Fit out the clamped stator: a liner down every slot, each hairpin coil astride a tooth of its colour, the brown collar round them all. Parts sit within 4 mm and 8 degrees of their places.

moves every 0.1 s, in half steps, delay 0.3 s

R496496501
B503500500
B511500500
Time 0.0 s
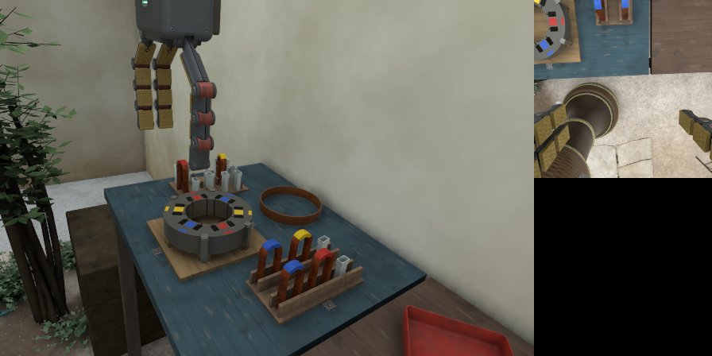C525 R478535344500600500557500418132e400395350

B519500500
B525500500
B526500500
B521500500
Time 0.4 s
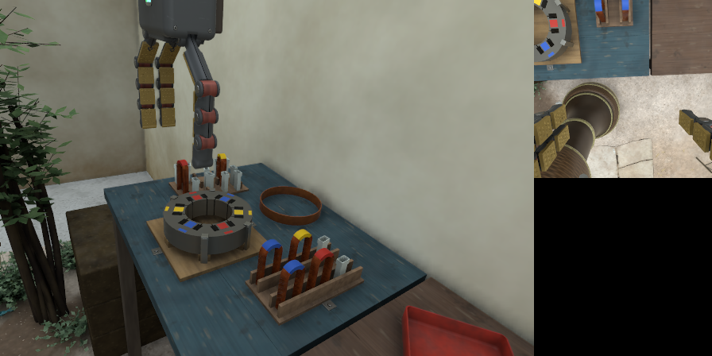C525 R479535345500600500557500418132e402395351

B511500500
R487492492
hold
hold
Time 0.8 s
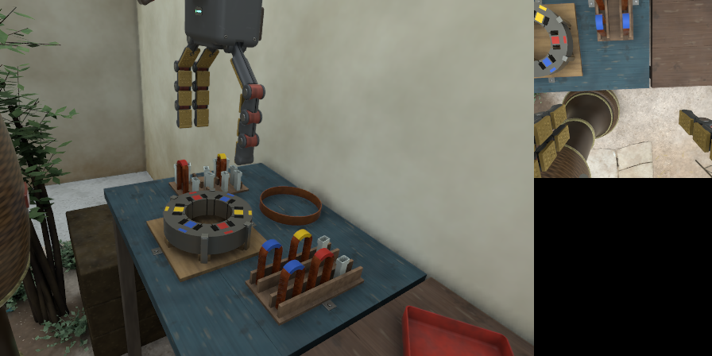C525 R489536352500600500557500418132e410395357

hold
hold
hold
hold
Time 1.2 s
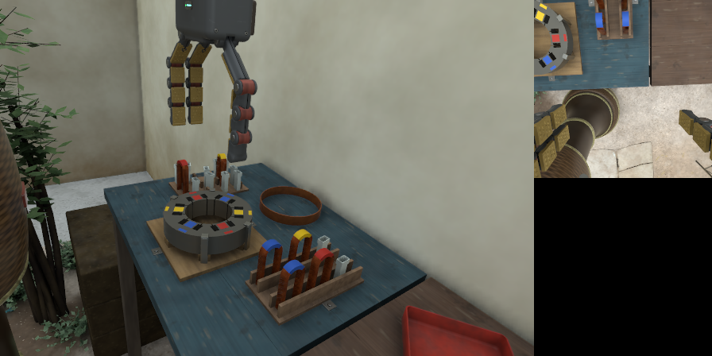C525 R487535350501600500557500418132e410394357

hold
hold
hold
R501498502500500500460
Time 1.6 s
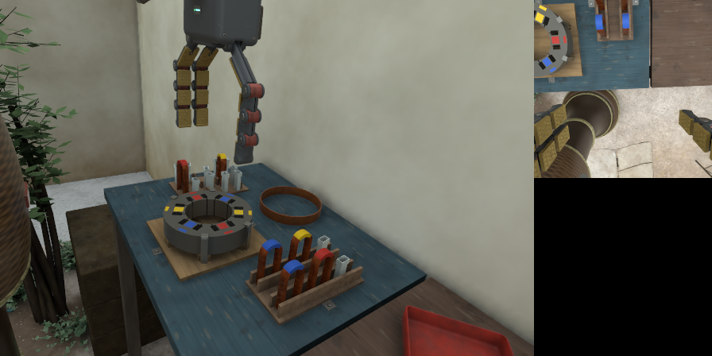C525 R489536351500600500557500418132e411395357

R506498506500500500460
R520496514500500500460
R542496529500498500500
R567498544500498500460
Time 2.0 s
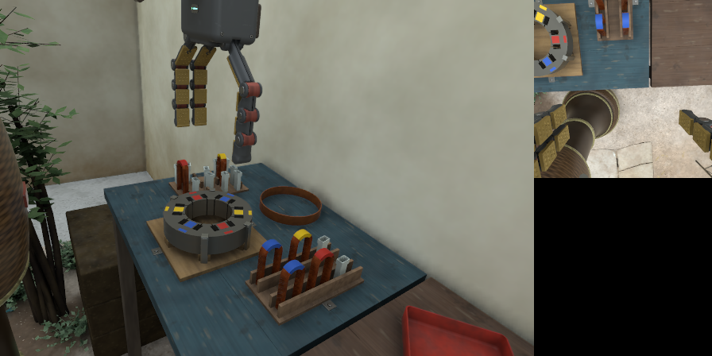C525 R488535351500600500557500418132e411395357

R583498553500498500460
R590502557499498498460
R586518556501498497460
R578538553501498497460
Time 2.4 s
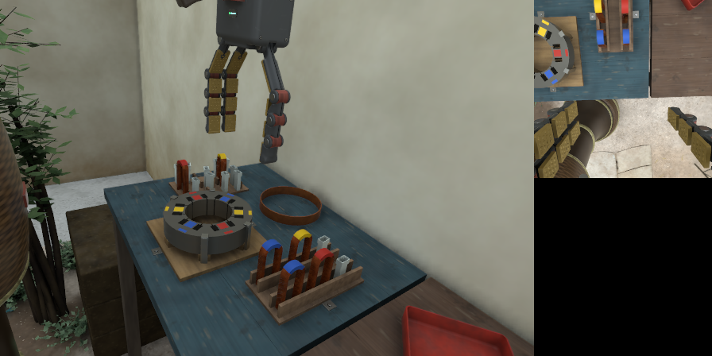C525 R500535358499600500558500418107e417398359

R572556546501498497460
R566568542501498497460
R564574541501498497460
R564574541501498497467
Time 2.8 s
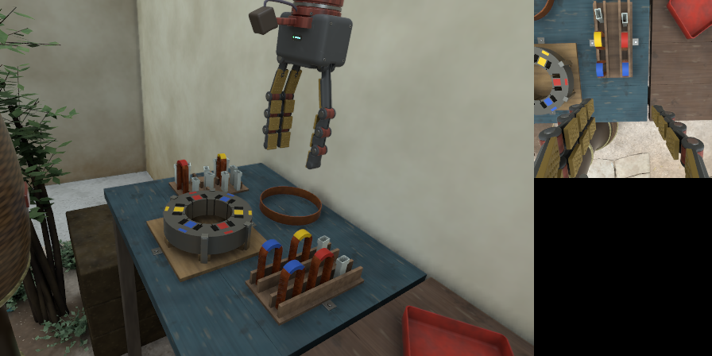C525 R519541370499600500559500419070e432408364

R564574541
R564574541501498497500
R562576542
R562574542501498496500
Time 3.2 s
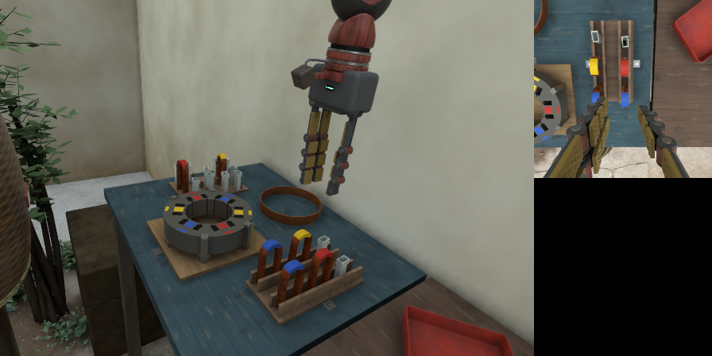C525 R533558378499600500560501420034e447424369

R558574539
R552566532501498497500
R533546520
R514522510
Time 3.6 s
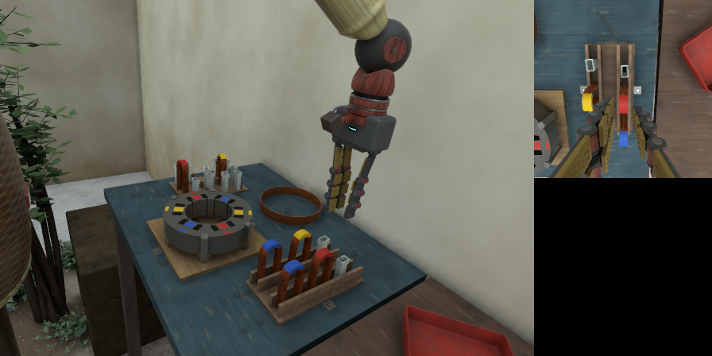C525 R548574388499600500561501421023e459443374

R503502501
hold
R496496499499500498500
hold
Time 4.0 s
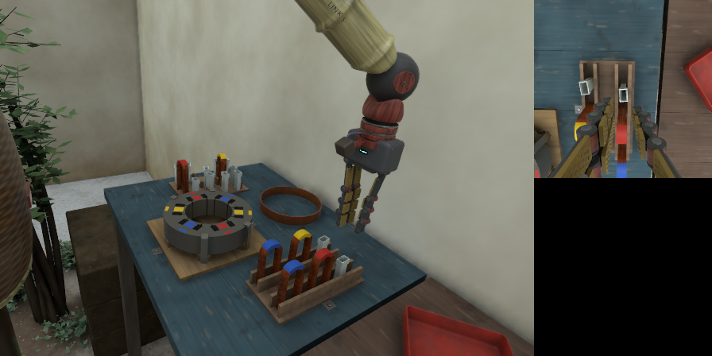C525 R554584392499600500562501421023e465458377

hold
R498500501
R497508499
R496526499500498500500
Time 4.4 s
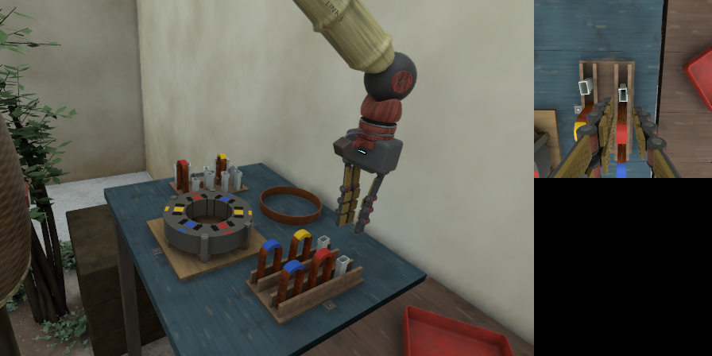C525 R554584392500600500562500421023e465458377

R496554499
R496576501
R496582501
R498568501499498498487
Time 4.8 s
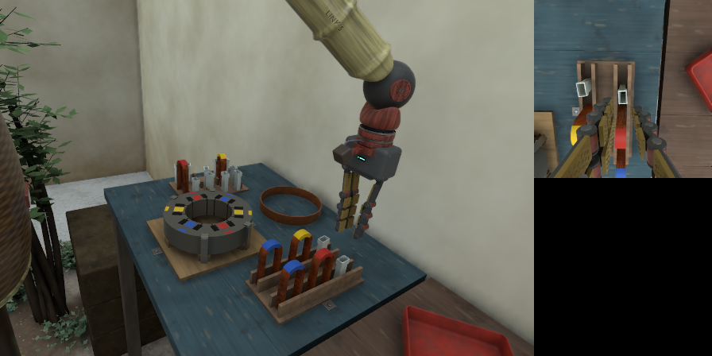C525 R554588392500600500562500422023e466460377

R496540499
R496516499
R496502499
R496500499
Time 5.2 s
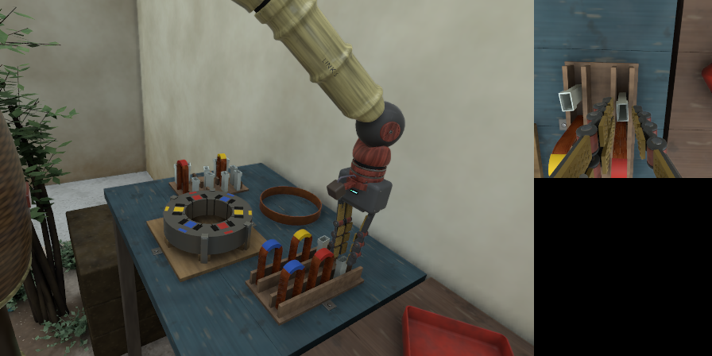C525 R555605392499600500563500422023e468474378

hold
hold
hold
hold
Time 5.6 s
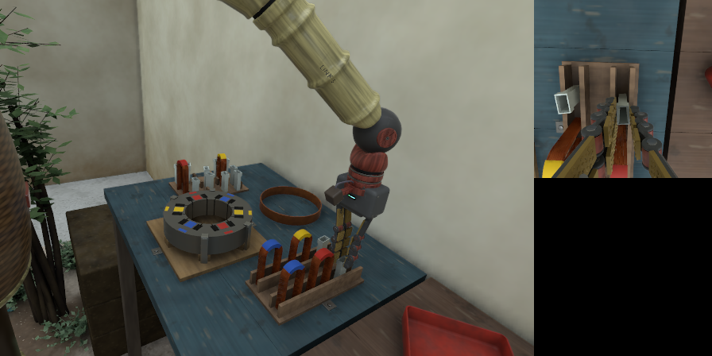C525 R554606392500600500563500422015e468476378

R496494501
R496484501
R496464501
R496430501
R490406501500502500500
R478396510501506502500
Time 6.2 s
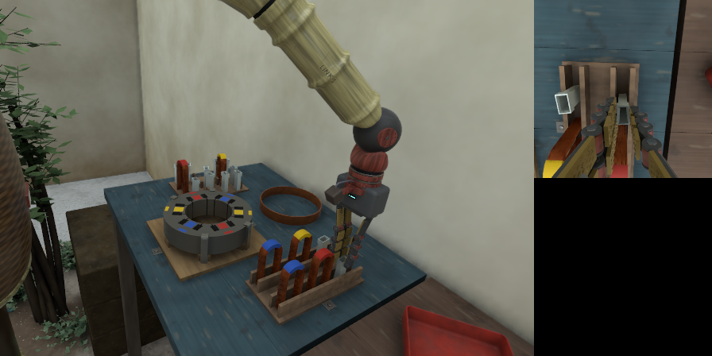C525 R554606392500600500563500422015e468475378

R460402519499510503500
R442414529499516503500
R427432539501520502500
R414456544501524502500
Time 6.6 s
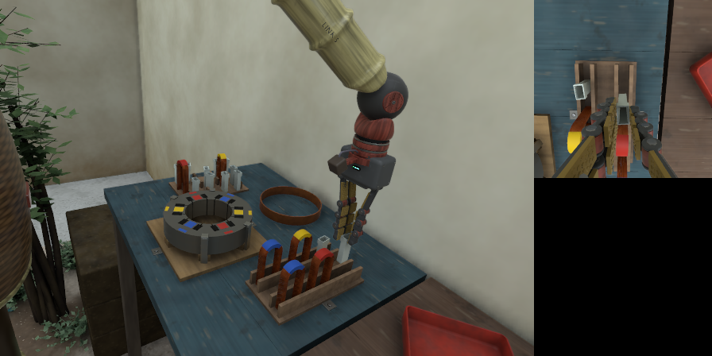C525 R553589392501600500562500421015e465460378

R406474546501526502500
R405488549499528503500
R403494550501528502500
R403496550501528502500
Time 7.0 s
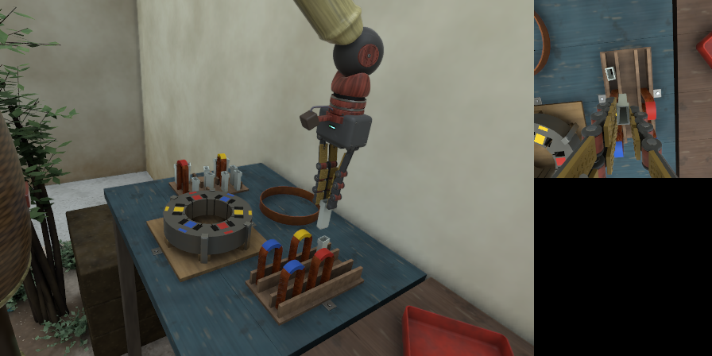C525 R539575400501600500550500413015e456441381

R404498547500528500500
R404508547500526500500
R410522545501526502500
R421538539501522502500
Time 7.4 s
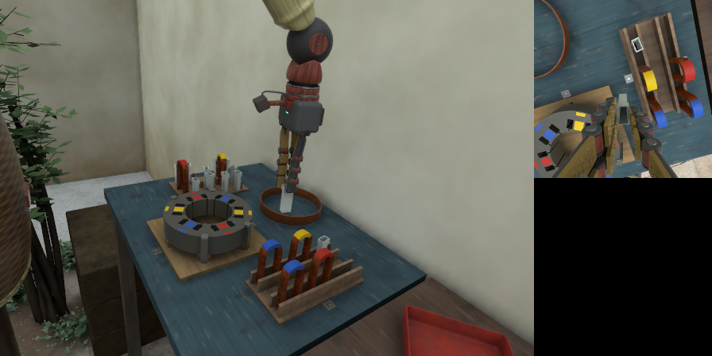C525 R519574410501600500531500405015e446430387

R439544530501518502500
R462534518
R482518509502506499500
R492504501
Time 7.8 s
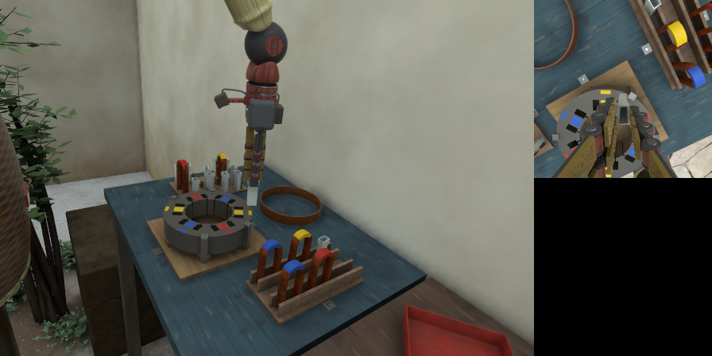C525 R500579420501600500513500401015e439427394

hold
hold
hold
hold
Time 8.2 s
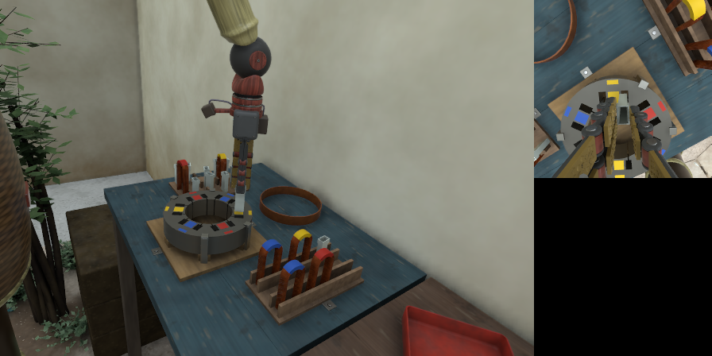C525 R495585423500600500507500400015e439429397

R499500498501498502500
R501506496
R500510494503498501500
R498514494
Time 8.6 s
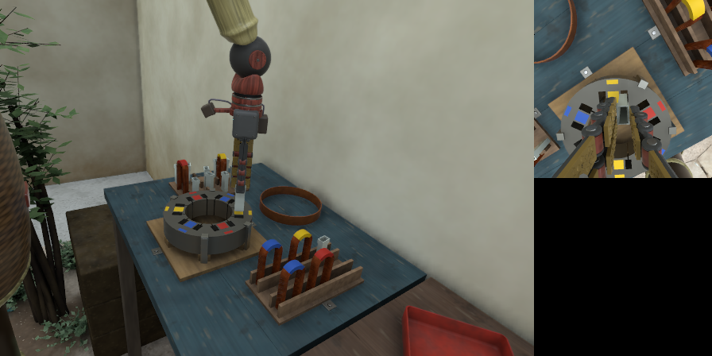C525 R495584423501600500507500400015e439429396

R497514497
R497514499
R498508501
hold
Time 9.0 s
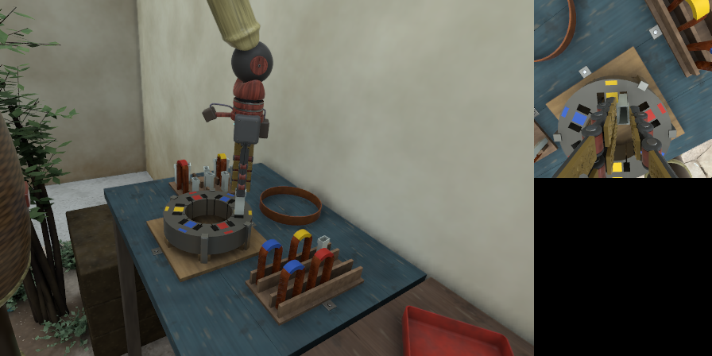C525 R495587422499600501509501400015e440431396

hold
hold
R497502499
R497514499
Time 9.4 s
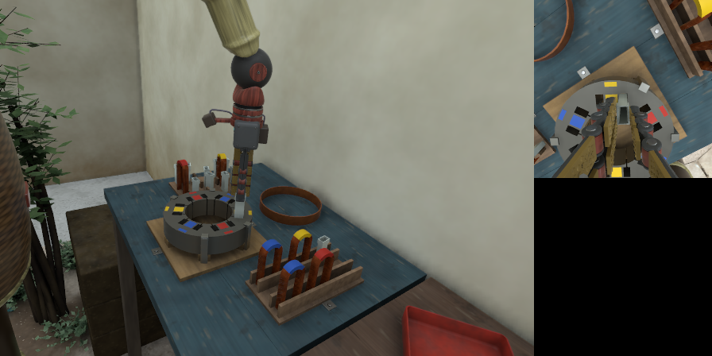C525 R495589422499600501508501400015e441432396

R497530499
R497544499
R499546498500500500510
R497536497500500500508
R497520499
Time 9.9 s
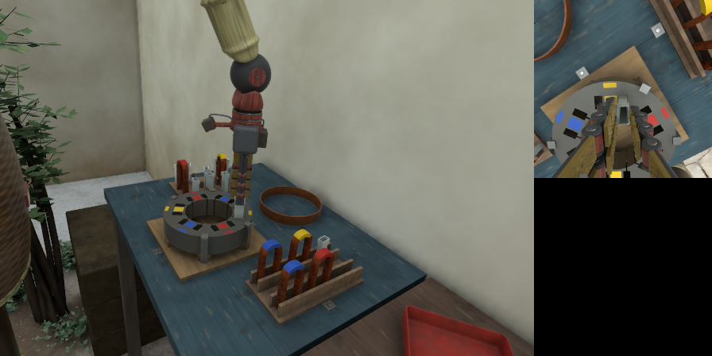C525 R495593422500600501509501400015e443435397

R497506499
hold
hold
hold
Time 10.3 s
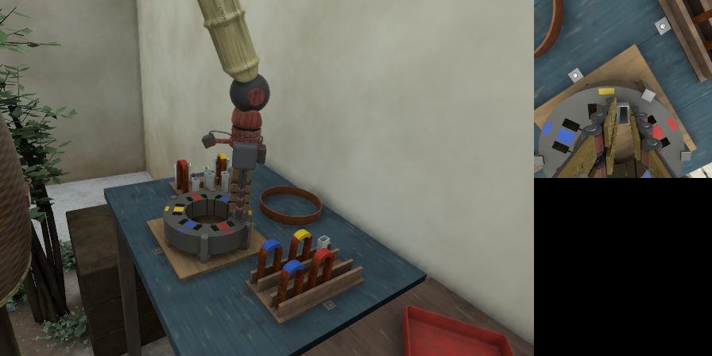C525 R495601422499600501509501400015e446441398

hold
hold
hold
R497490499
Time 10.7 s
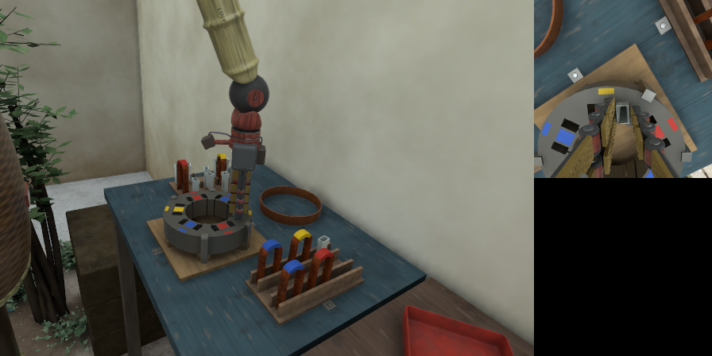C525 R495602422499600501508501400023e446442398

R497480499
R503464497500498500500
R511446496500496500500
R529446492500490500500
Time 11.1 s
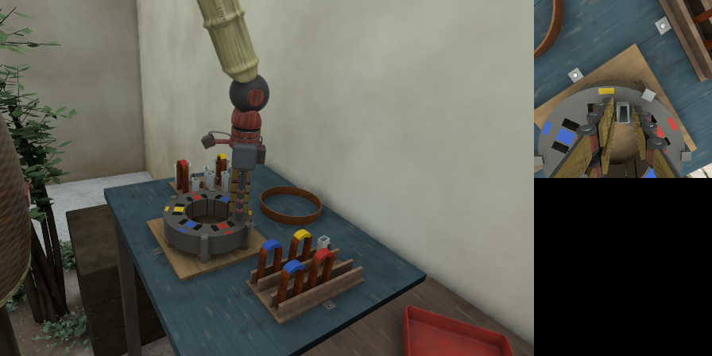C525 R495601422499600501508501400023e446441398

R554464485500480500500
R577486479500472500500
R593496475500466500500
R597498474499464498500
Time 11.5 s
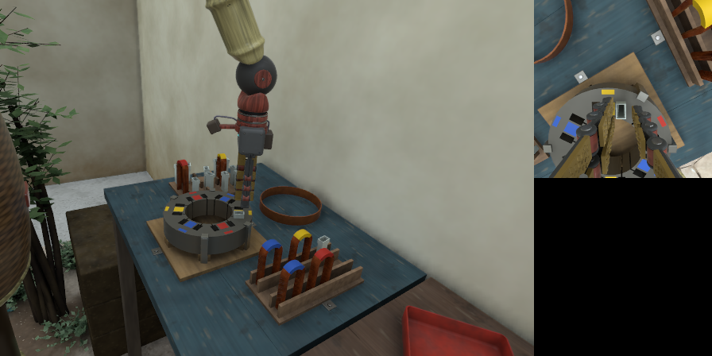C525 R499591421499600501514501401023e444436396

R597496474499464498500
R594496473499464498500
R594496473499464498500
R589506475499466496500
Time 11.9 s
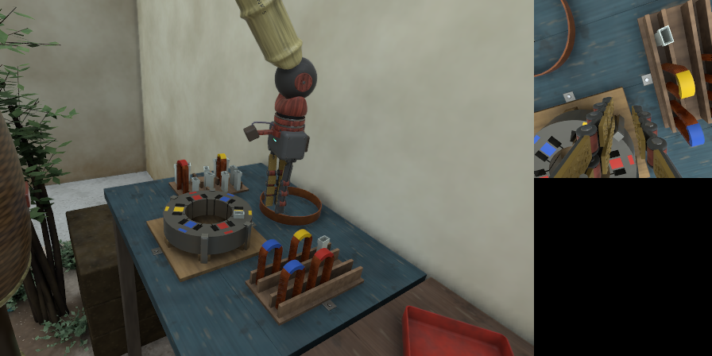C525 R520591416499600501538501408023e451442392

R578526481499470496500
R557536486499478498500
R530530494501488497500
R510516499
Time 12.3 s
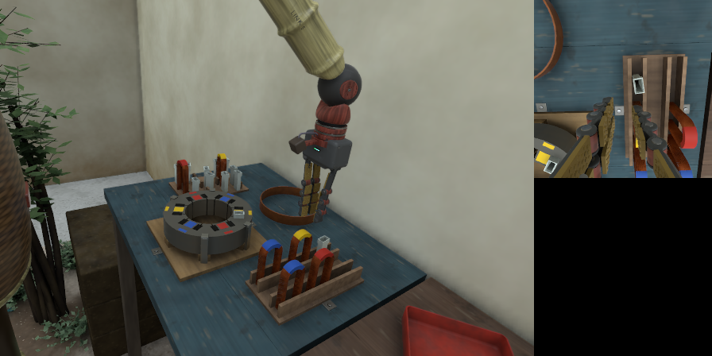C525 R540592410499600500561501421023e460454388

R497504499
R496498499499500498500
hold
hold
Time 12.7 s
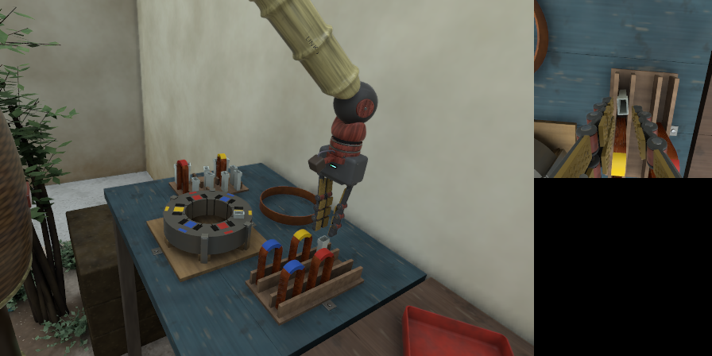C525 R546599409499600500567501426023e464465387

R498500501
R498504501
R496514501
R496526501
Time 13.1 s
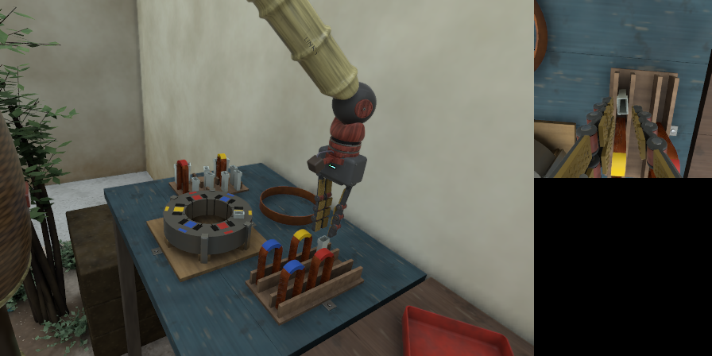C525 R546599409500600500567500426023e464466387

R496528501500498500487
R496520501
R498508501
hold
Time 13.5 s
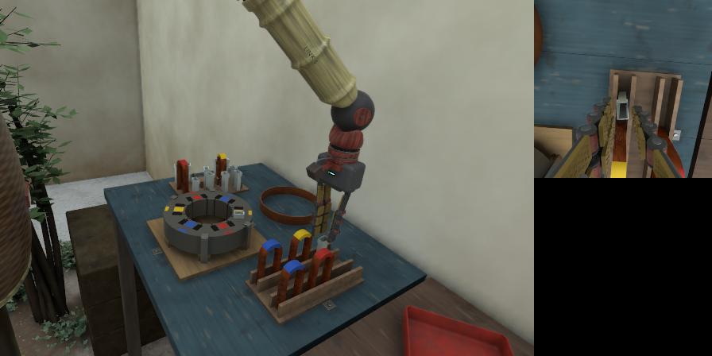C525 R546604409500600500567500426023e465469387

hold
hold
R496496499
hold
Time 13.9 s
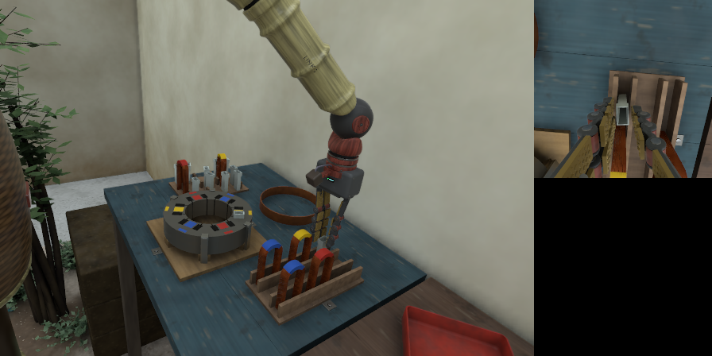C525 R547606409500600500568500426019e465472388

R496496499500500500495
R496496501499500498504
hold
hold
R497496499
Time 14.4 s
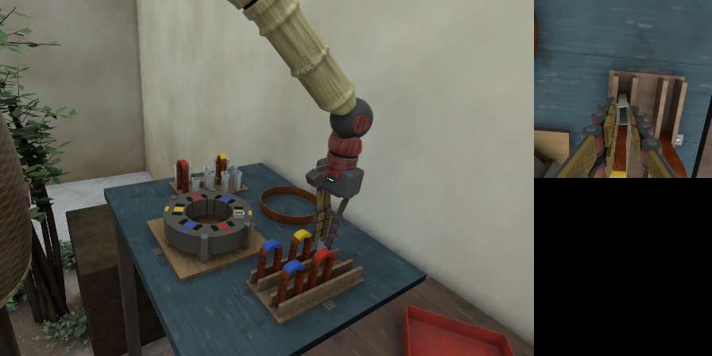C525 R547606409500600500568500426015e465471387

hold
R497490499
R496478501
R496452501
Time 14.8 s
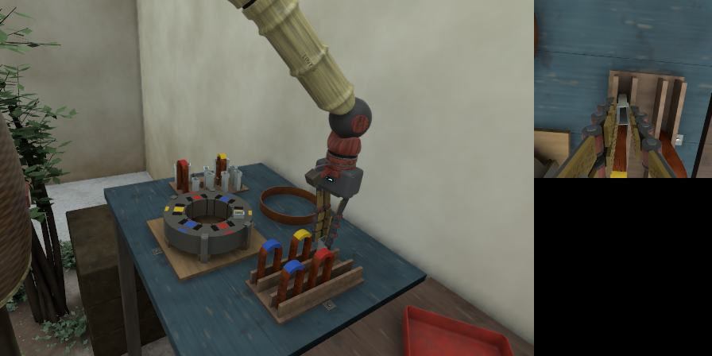C525 R547606409500600500568500426015e465471388

R494420502
R486402507500498500500
R464410517501494502500
R439436532499488503500
